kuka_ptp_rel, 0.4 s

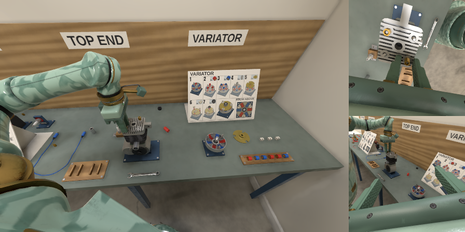R joints 10 38 29 130 -89 97 -87, 353 -235 352, 25 96 -12, 91 -19 36, 110. L joints 66 78 -50 135 137 -126 -138, 336 325 222, 0 0 -100, -85 -52 0, 24. Torso joints 324. Base. Camera 145 35 563, 65 30 -70, 43 -90 0

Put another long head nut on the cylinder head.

L: PTP_REL {A1 2.50, A2 17.20, A3 4.03, A4 -1.30, A5 3.80, A6 10.33, A7 3.26}
